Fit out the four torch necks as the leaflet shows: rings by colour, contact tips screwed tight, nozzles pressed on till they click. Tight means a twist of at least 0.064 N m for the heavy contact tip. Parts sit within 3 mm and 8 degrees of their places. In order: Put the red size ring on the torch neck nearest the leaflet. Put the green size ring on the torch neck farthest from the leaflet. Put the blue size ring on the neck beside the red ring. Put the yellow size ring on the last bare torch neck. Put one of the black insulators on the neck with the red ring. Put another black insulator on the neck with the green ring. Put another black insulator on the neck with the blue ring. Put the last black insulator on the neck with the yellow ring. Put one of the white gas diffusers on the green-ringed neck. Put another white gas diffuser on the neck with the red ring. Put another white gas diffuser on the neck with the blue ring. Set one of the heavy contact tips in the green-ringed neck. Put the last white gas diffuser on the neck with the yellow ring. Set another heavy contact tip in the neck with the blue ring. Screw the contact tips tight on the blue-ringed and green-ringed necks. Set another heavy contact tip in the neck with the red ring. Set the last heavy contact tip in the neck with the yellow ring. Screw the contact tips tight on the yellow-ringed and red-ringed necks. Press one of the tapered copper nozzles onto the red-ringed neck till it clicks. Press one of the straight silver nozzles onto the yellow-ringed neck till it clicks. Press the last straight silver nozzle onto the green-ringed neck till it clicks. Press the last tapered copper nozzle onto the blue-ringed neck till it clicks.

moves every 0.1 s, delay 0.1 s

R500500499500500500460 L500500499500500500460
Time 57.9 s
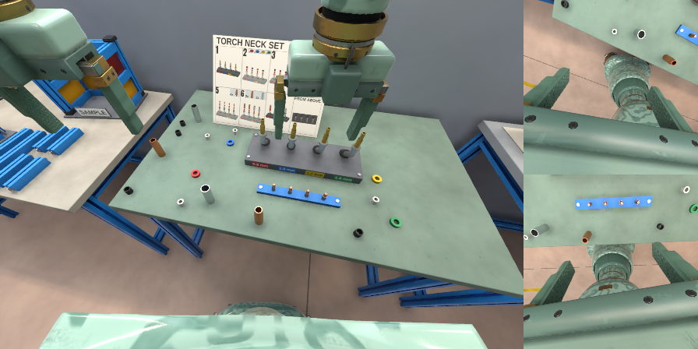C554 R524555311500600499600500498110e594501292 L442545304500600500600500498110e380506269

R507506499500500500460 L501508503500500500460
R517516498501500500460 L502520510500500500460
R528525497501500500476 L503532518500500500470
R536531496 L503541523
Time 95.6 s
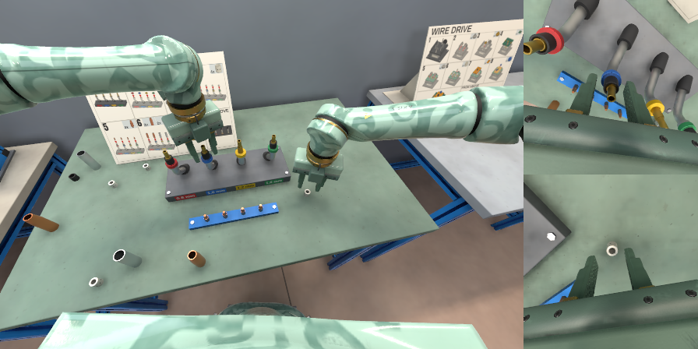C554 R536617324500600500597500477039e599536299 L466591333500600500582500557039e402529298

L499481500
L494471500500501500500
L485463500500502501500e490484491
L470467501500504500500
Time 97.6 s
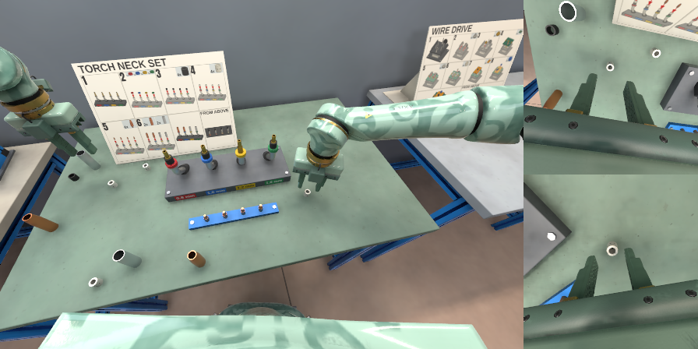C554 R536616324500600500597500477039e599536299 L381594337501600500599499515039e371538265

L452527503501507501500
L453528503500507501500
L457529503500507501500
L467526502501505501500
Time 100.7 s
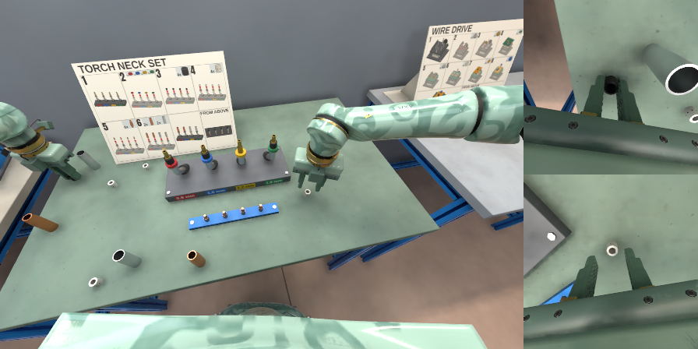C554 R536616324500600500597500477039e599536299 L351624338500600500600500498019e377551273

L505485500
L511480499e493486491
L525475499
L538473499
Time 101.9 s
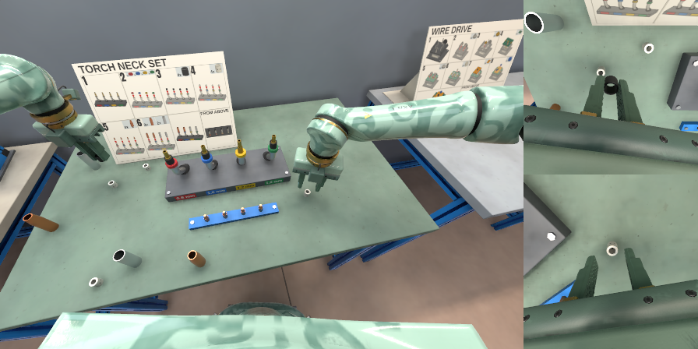C554 R536617324500600500597500477039e599536299 L390600338499600501600501498019e373540268

L551482500e510490517
L551482500
L551481499
L551482499
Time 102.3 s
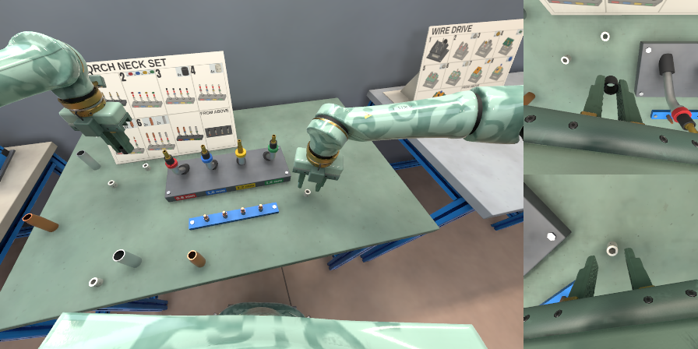C554 R536617324500600500597500477039e599536299 L414591338500600500600500498019e377536275

L551483499
L551483499
L551483499
L551484499
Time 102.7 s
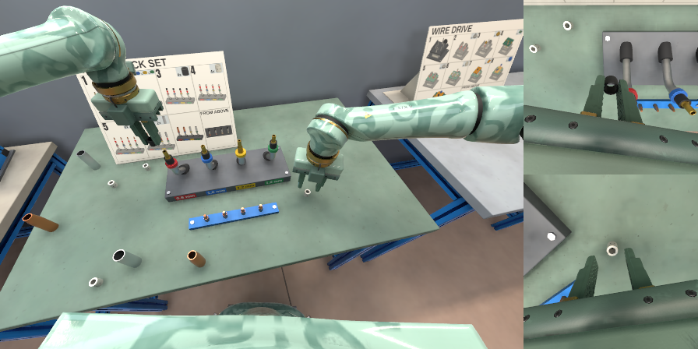C554 R536616324500600500597500477039e599536299 L436583338499600500600501498019e385531285

L551484499
L551484499
L551485499
L551486499
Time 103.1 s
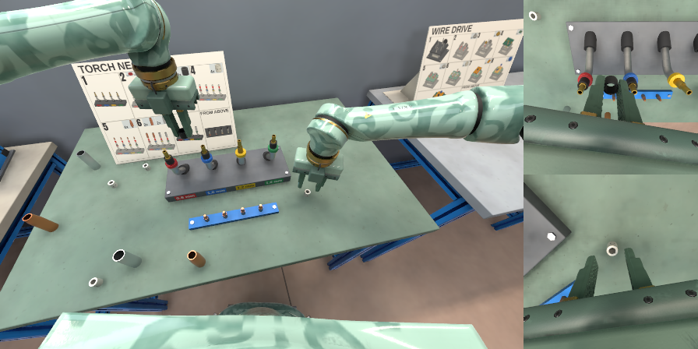C554 R536616324500600500597500477039e599536299 L458576338499600500600501498019e399525296

L551486500
L550488499
L541493499
L530497499
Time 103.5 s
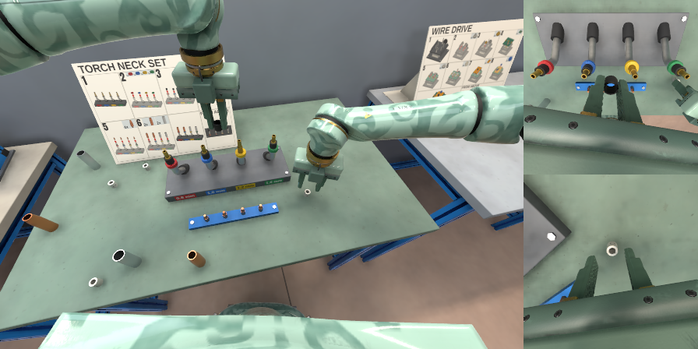C554 R536617324500600500597500477039e599536299 L480571338499600500600501498019e416519303

L516499500
hold
hold
L499500499
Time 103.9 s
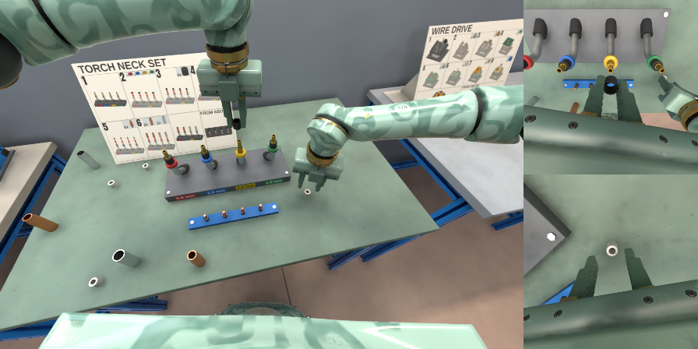C554 R536617324500600500597500477039e599536299 L488570338500600500600500498019e423518305

hold
hold
R501509499 L500509499
R502518499 L500519499
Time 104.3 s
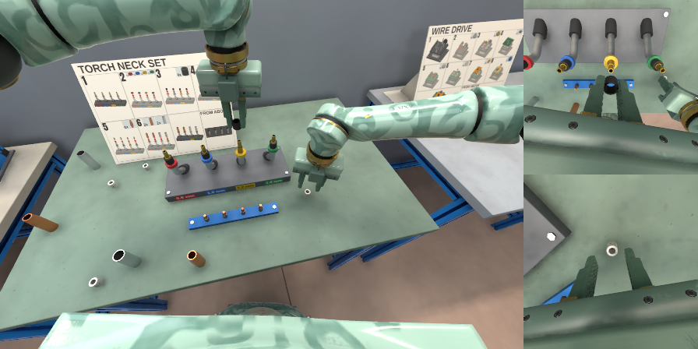C554 R536617324500600500597500477039e599536299 L488571337500600500600500498019e423518305

R501521499 L500524499
R500518499 L500523500
R500511499 L500523499
R500504499500500500492 L500522499
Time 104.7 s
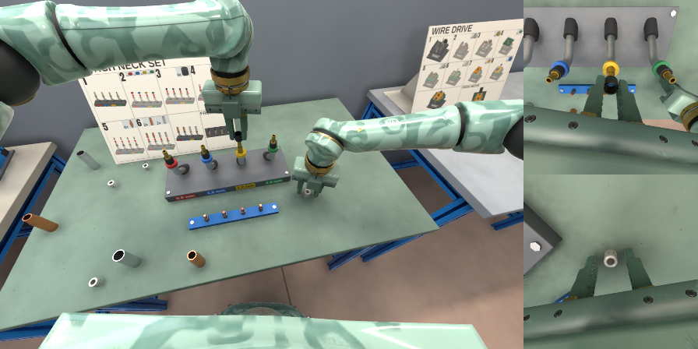C554 R536625324500600500597500477039e598540299 L488581337500600500600500498019e422524306

L500520499
R500500500500500500469 L499518500
L500513500e500512501
L500508499e499509500
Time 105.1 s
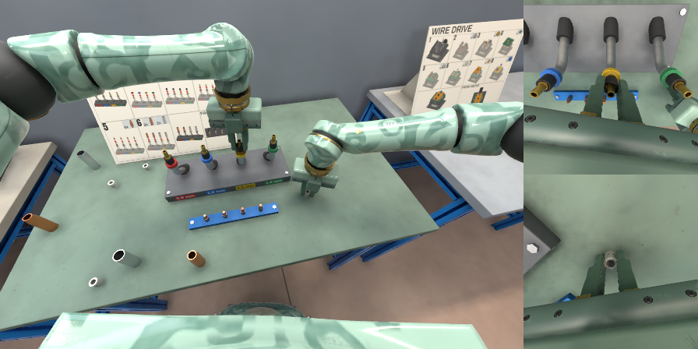C554 R537626324500600500597500477017e598541299 L488590337500600500600500498019e422529307

R500498499 L500504499
R500496499 L500501499500500500521
R500494500 L500499499
R499490500 L500495499
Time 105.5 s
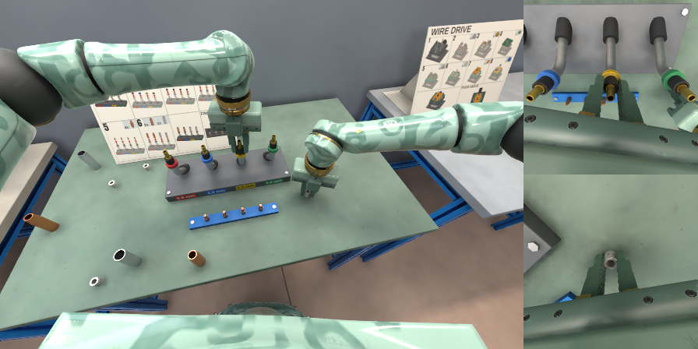C554 R537625324500600500597500477017e598541300 L488591338500600500600500498036e422532307

R497483500 L500488500
R494476500 L499481499
R487466502 L494472495
R480457503 L486466490
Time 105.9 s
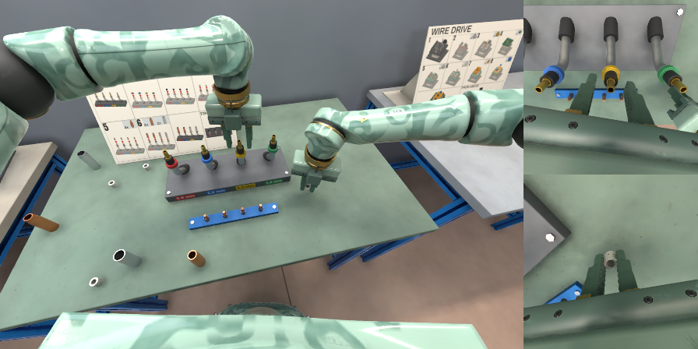C554 R535617324500600500597500477017e598537300 L488585337500600500600500498040e422529307

R476453503 L472476481
R476453503 L459492473
R475453504 L454503469
R474453504 L454508469
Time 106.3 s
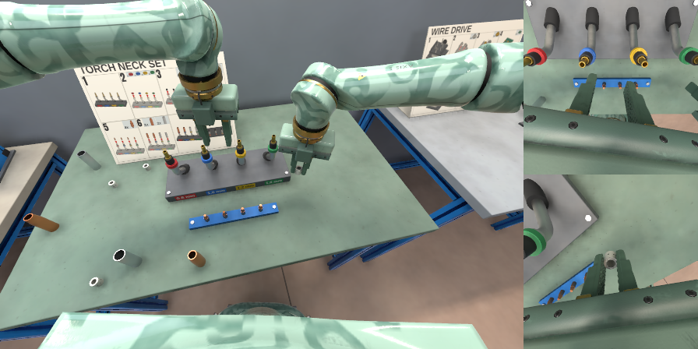C554 R525597326500600500597500477017e592526302 L474578329500600501600500498040e410522301

R475453503 L454511468
R476455503 L454513468499500500497e456513468
R480462503 L455514469e459514465
R485472502 L455514469e460515460
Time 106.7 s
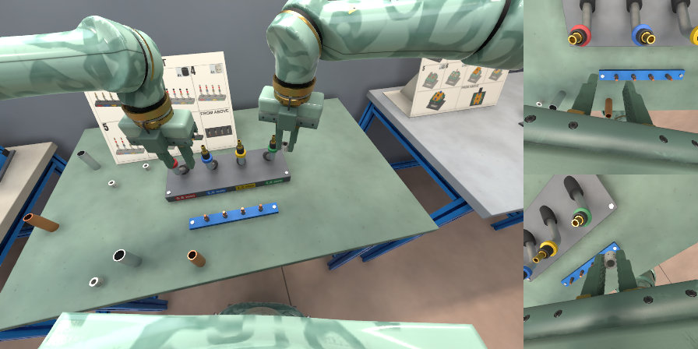C554 R514578328500600500597500477017e582515302 L455582315501600501600499498037e390526289

R492485501 L455514469
L455514469
L456515469
L456516469
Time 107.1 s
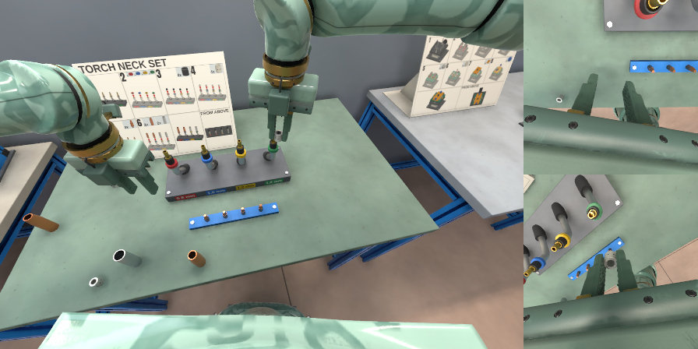C554 R511572328500600500597500477017e578511302 L436588303501600501600499498037e374532269

L455516469
L455516469
L455516469
L455516470
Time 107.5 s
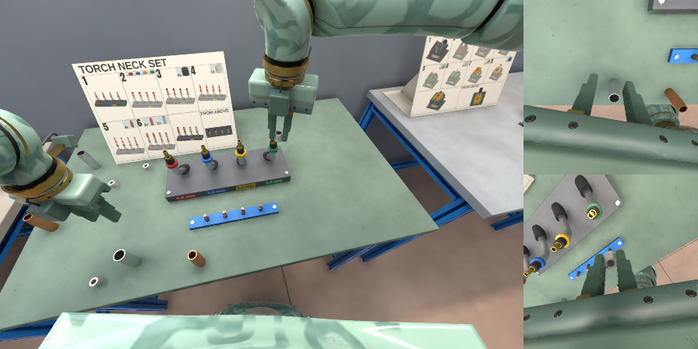C554 R511572329500600500597500477017e578511302 L417595290501600501600499498037e365536243

L456517470e502505436
L458518471e507505441
L467518477e508504456
L477517484e507505473
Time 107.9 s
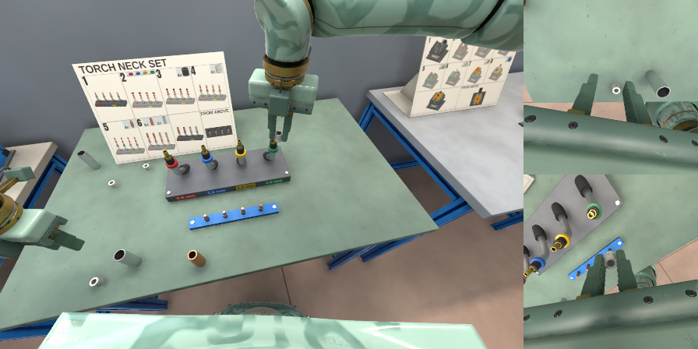C554 R511572329500600500597500477017e578511302 L398603278500600500600500498037e365539216

L488510492e504503488
hold
hold
hold
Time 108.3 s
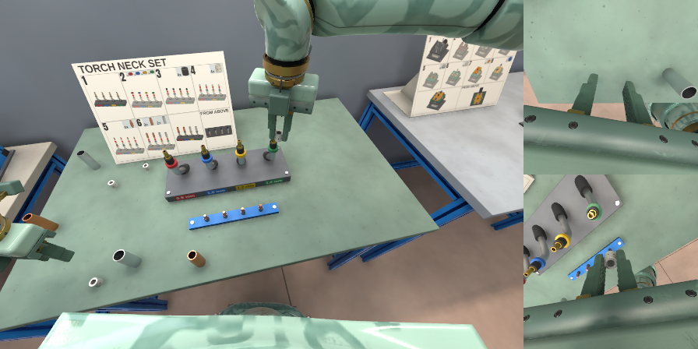C554 R511572328500600500597500477017e578511302 L394606274500600500600500498037e367540208

L500500500 B501499501
B504492510
B510479526
B517466542
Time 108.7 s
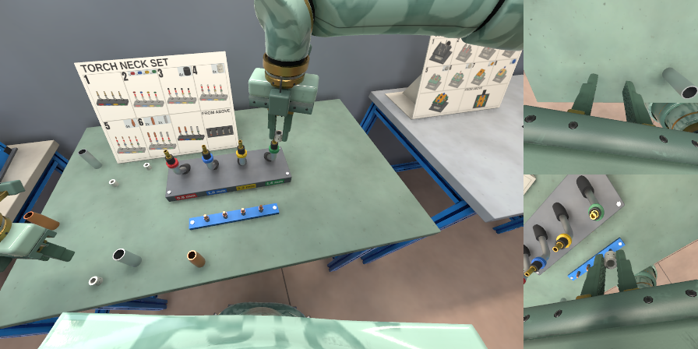C554 R511572328501600500597499477017e579511301 L394607275500600500600500498037e367539209

B522457552
R502500501 B523455555
B521460550
B516470538
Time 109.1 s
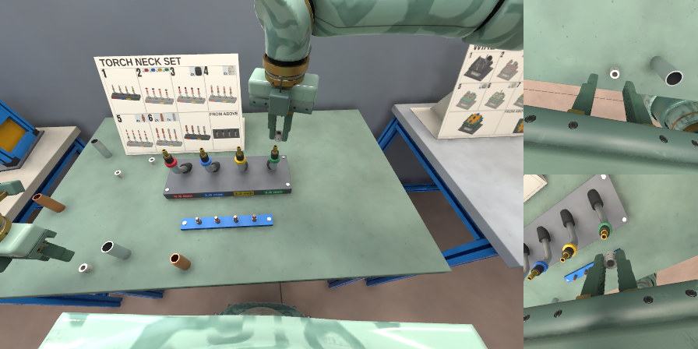C554 R511572328500600500597500477017e577511299 L394606274499600500600501498037e364539209

B508483520
hold
hold
hold
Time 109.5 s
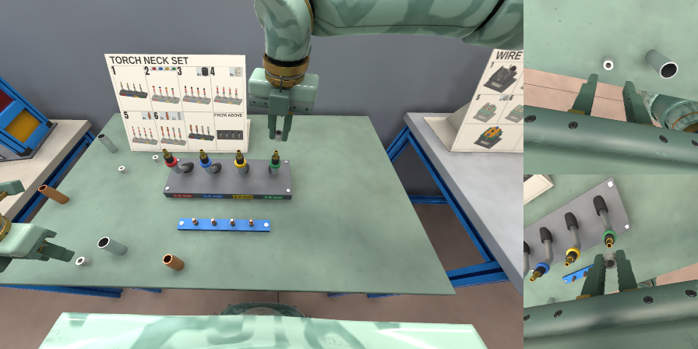C554 R511572328500600500597500477017e578511302 L394606275500600500600500498037e367539208

hold
hold
hold
hold
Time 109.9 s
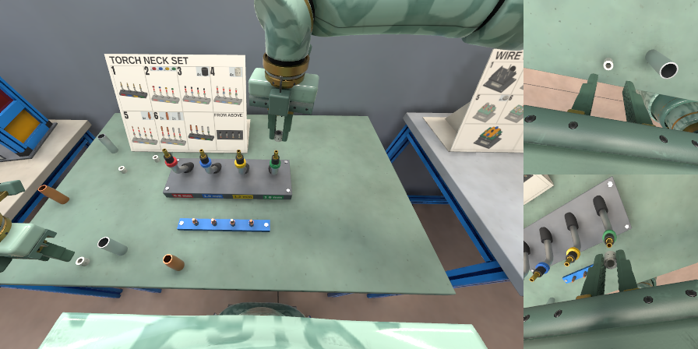C554 R511572328500600500597500477017e578511302 L394606275500600500600500498037e367539208

hold
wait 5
L500502500
L498512501
L496523502
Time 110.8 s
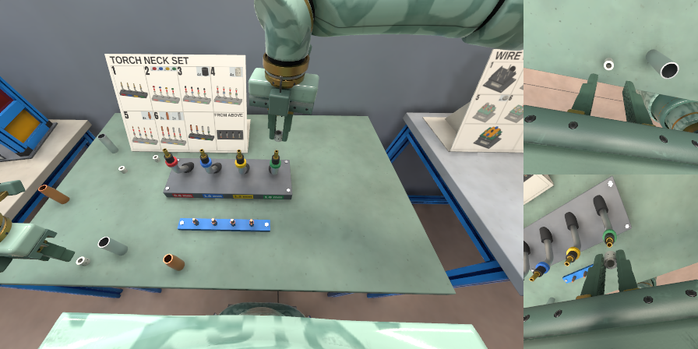C554 R511572328500600500597500477017e578511302 L394607275500600500600500498037e367539208

L497529501
L499530500e498505509
L500525499
L500519499
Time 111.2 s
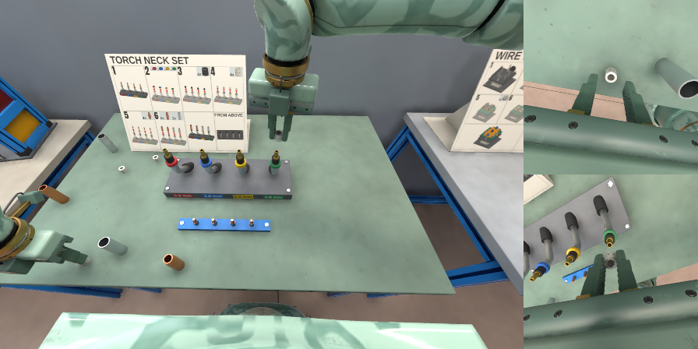C554 R511572328500600500597500477017e578511302 L393618275500600499600500498037e366540212

L500511499
L500504499
L500501500
L500500500
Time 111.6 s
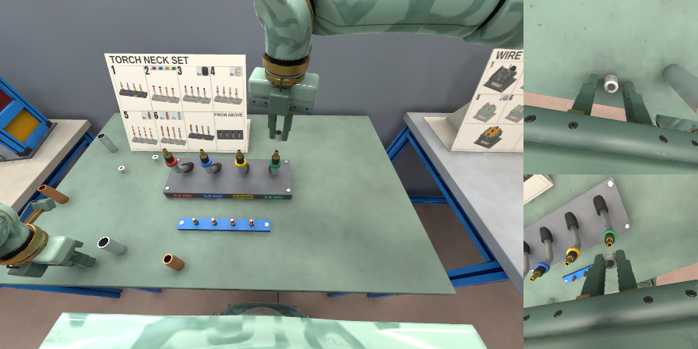C554 R511572328500600500597500477017e578511302 L393624275500600500600500498037e366541214

hold
L501499500500500500495
hold
hold
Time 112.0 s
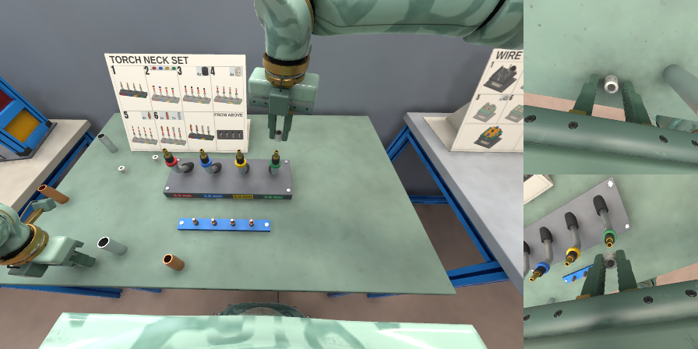C554 R511572328500600500597500477017e578511302 L393624275500600500600500498032e366541214

L500500499500500500469
hold
hold
hold
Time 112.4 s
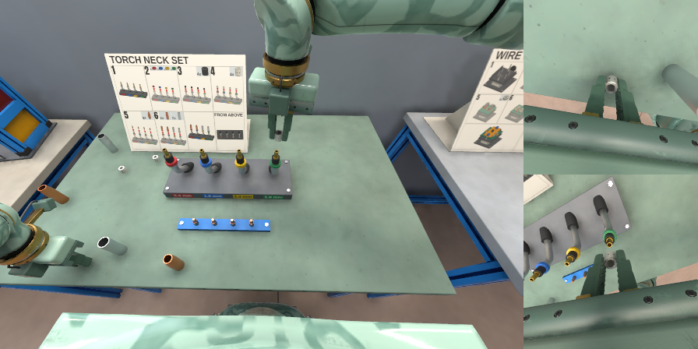C554 R511572328500600500597500477017e578511302 L393624275500600500600500498016e366540214

L500499500
L500498500
L500496500
L500494499
L500490499
L502483501
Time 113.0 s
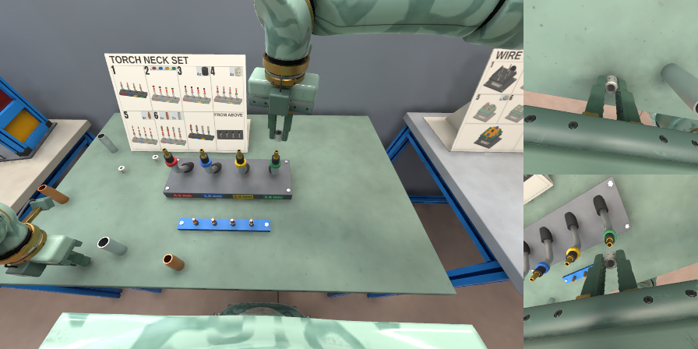C554 R511572328500600500597500477017e578511302 L393623275500600500600500498016e366540213

L504476504
L511469513e498501510
L520464521
L526464527
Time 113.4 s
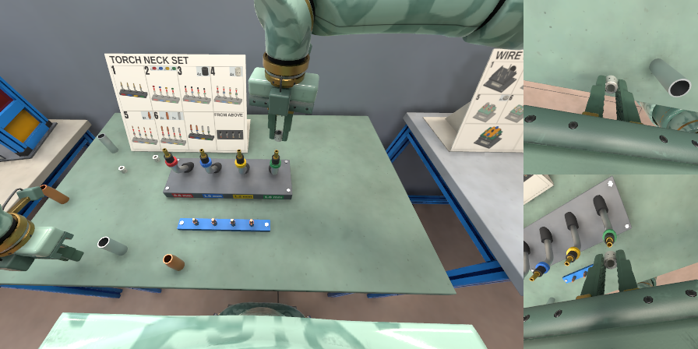C554 R511572328500600500597500477017e578511302 L395613278500600500600500498016e366540214

L529467530
L531470533
L532472534
L532474534
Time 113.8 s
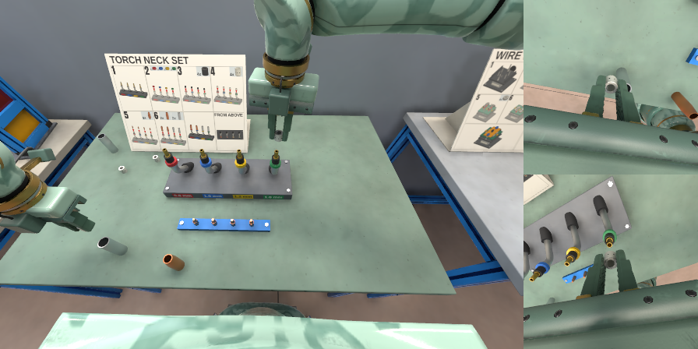C554 R511572328500600500597500477017e578511302 L407598290500600500600500498016e364538232

L532475534
L533475534e514485552
L533476535
L533476535
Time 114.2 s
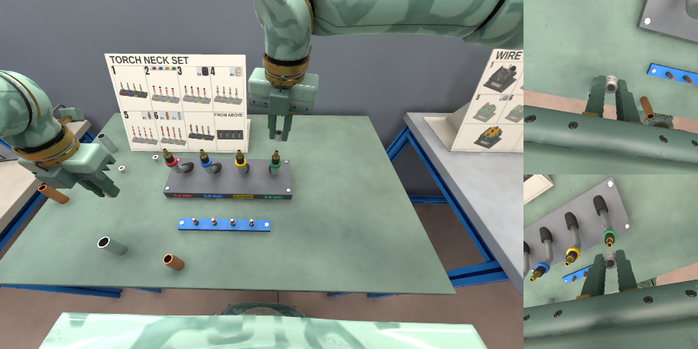C554 R511572328500600500597500477017e578511302 L421588305500600499600500498016e368533256

L534477535
L533477535
L532478533
L526479526
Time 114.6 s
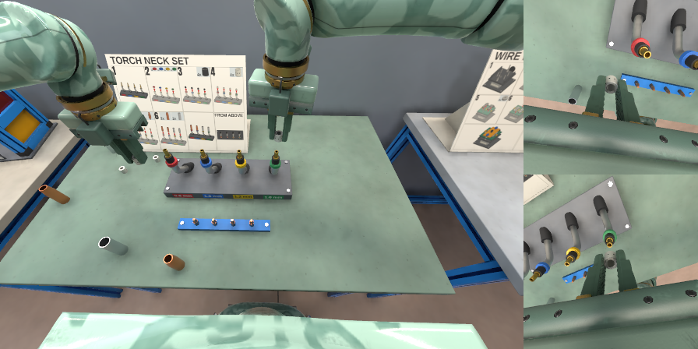C554 R511572329500600500597500477017e578511302 L435578320500600499600500498016e378526276

L518483519
L509490510
hold
hold
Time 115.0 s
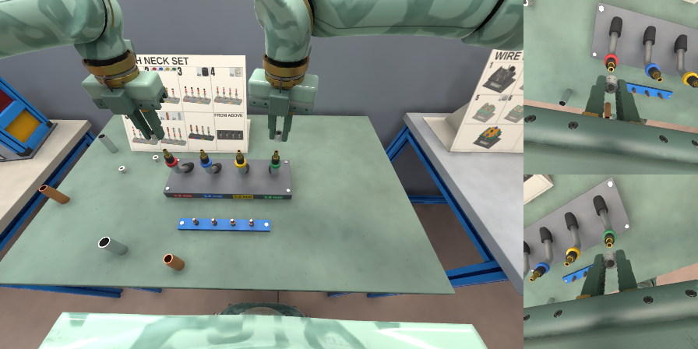C554 R511572329500600500597500477017e578511302 L444571329500600499600500498016e386522285

hold
hold
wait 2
L499500499
hold
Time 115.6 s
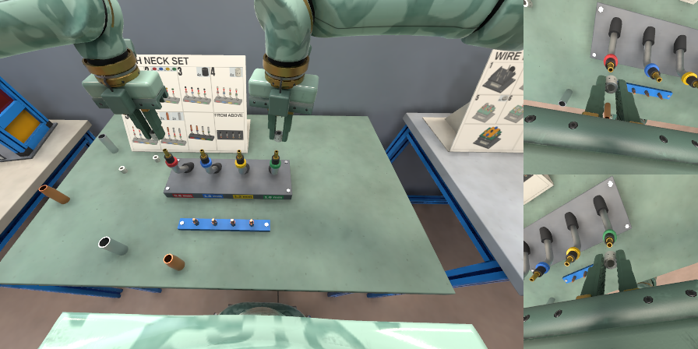C554 R511572329500600500597500477017e578511302 L444571329500600500600500498016e386522284

hold
L500499499
hold
R499504499502500500500 L500504499502500500500
R498513499506500499500 L501512499506500500500
R498519498509500498500 L501517498509500500500
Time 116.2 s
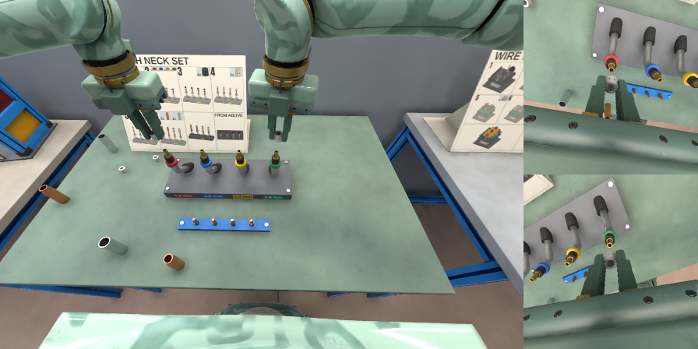C554 R511573329500600501597500477017e578511302 L443572329500600501600500498016e386522284

R499519498511500498500 L500517497511500500500
R500515498510500498500 L500514498511500500500
R500511499507500498500 L501510498508500499500
R500507501504500499500 L501507500504500499500
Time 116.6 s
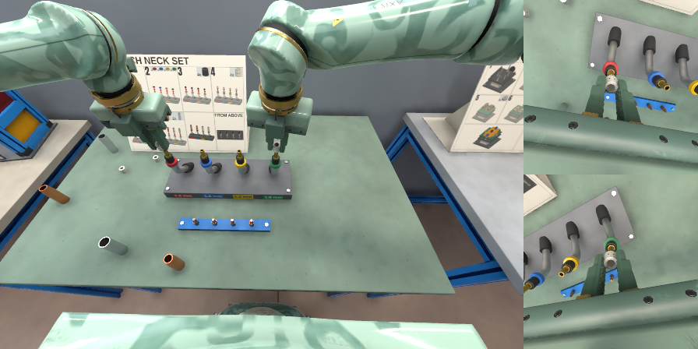C554 R511581328503599515597500477017e578513303 L443579328500599516600501498016e382527281

R501503503 L500504503
R501501504499500500500 L499502504499500500500
R501502505495500501500 L500502505495500500500
R501503503491500503500 L500503504490500501500
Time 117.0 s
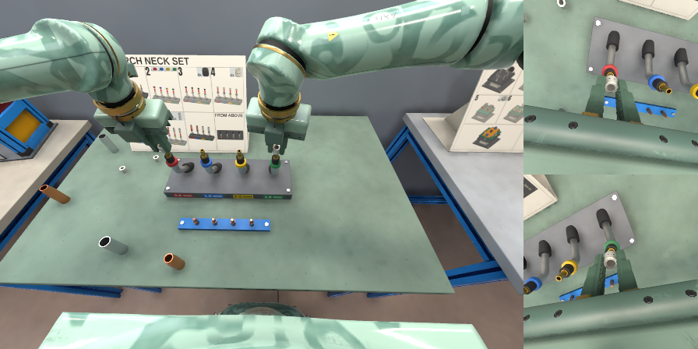C554 R511583329504598518597500477017e577514304 L443581330501598519600500498016e381529281

R500503501487500504500 L500503501487500501500
R500503500488500503500 L500503500489500501500
L500501500494500500500
R500500500 L500499499
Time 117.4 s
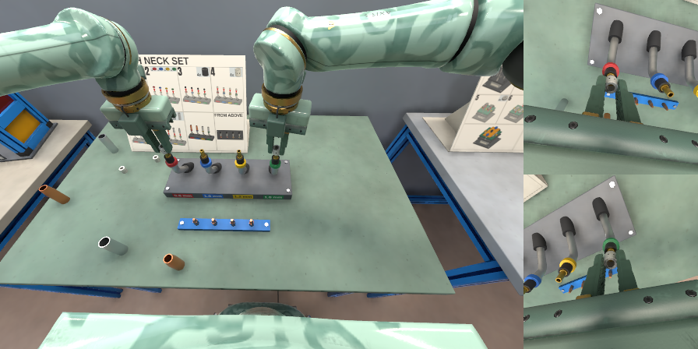C554 R511584329500600500597500477017e578517304 L443583329500600501600500498016e385528285

hold
hold
R500504500 L500504500
R500507500 L500507499
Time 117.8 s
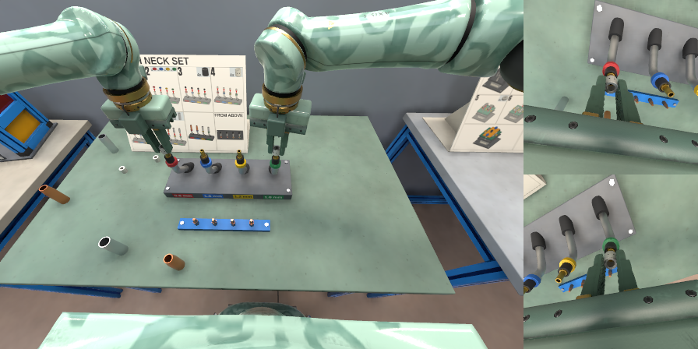C554 R511584329500600500597500477017e578517304 L443583330500600500600500498016e386528285

R500508500 L500507499
R500506500 L500506499
hold
R500500500499500500520 L500501499500500500521
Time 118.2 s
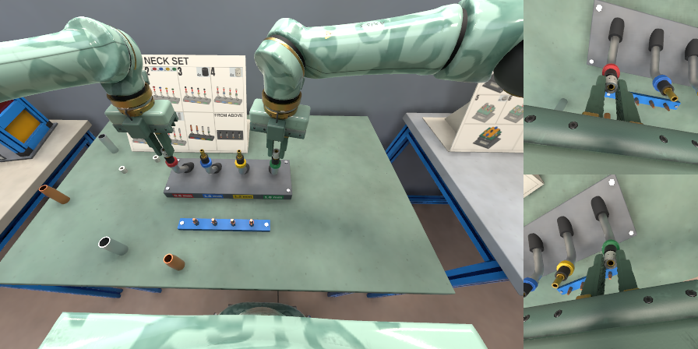C554 R511587329500600500597500477017e578519305 L443585330500600501600500498016e385529285

R500497500500500500500 L500497499
R500494499 L500493499
R500490499 L500488500
R499485498500501500500 L498484500
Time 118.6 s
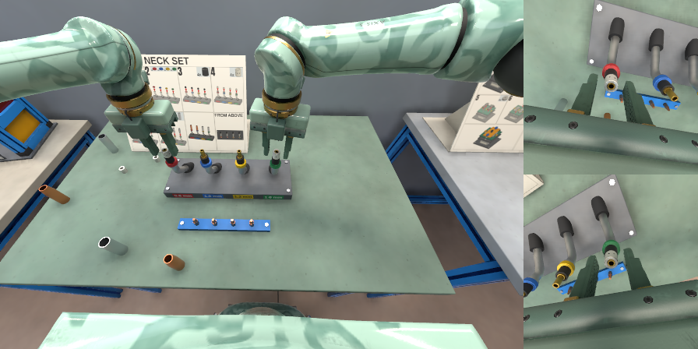C554 R511586329500600500597500477037e578519304 L443584329500600501600500498037e385529285

R493480492500506500500 L486481504
R485481484500512500500 L471483508
R476495474500520500500 L458496512
R470512468500525500490 L451511514
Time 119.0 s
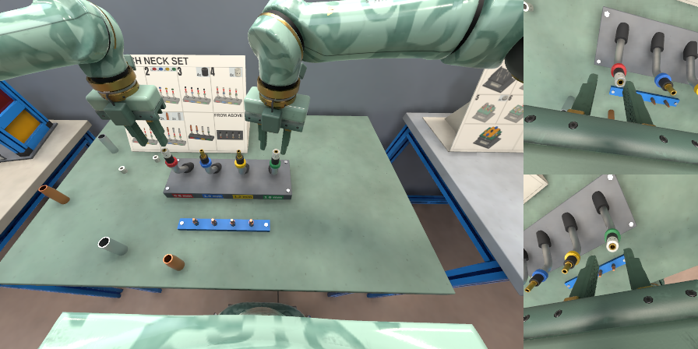C554 R508579326500600500595500469037e576515304 L437577331500600501600500498037e383526282

R469524468500527500500 L450521514
R470529470500526500500 L452524514500500501500
R472533471500524501500 L454527513
R474536472500522501500 L455530513
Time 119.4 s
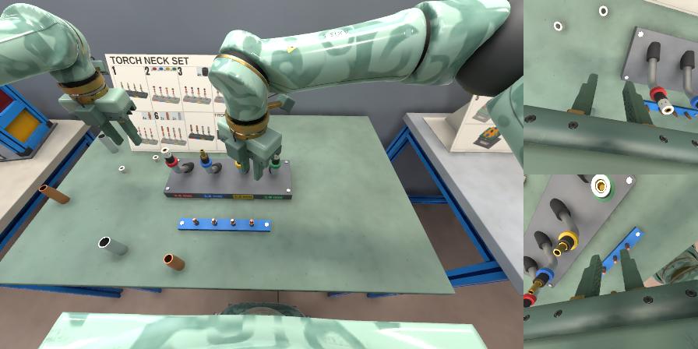C554 R495588313501600500576499435027e566521306 L417585337501600500600499498037e378532276

R477539475500520501500e475533503 L456533513
R480540479500517501500e478535501 L458534512
R486536486500512501500 L461538511
R493528492500507501500 L466540510
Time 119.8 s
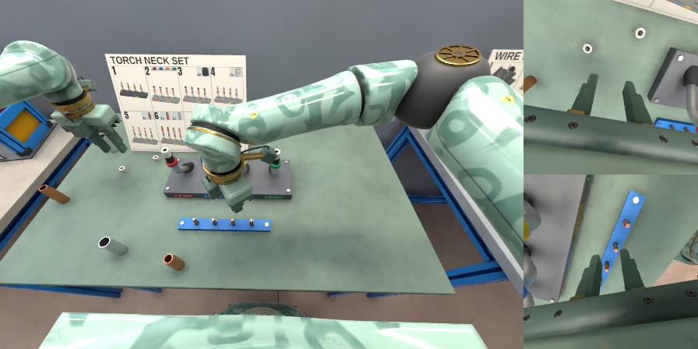C554 R486602303500600500556500417027e555534307 L400597342501600500600499498037e376538274

R498515496 L477537507
R500505499 L487529504
L495517502
hold
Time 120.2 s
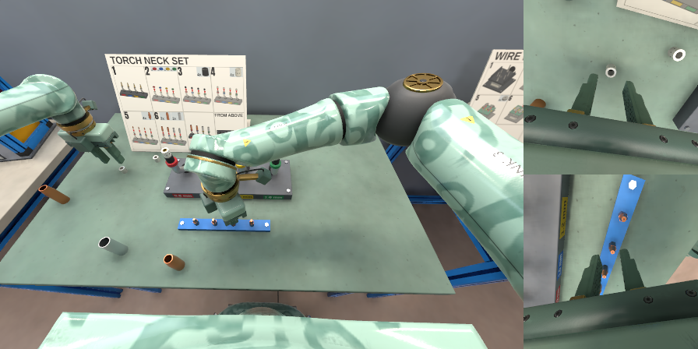C554 R483612300500600500549500413027e553540307 L387614346501600500600499498037e378545275

R500499499 L501500500
hold
hold
hold
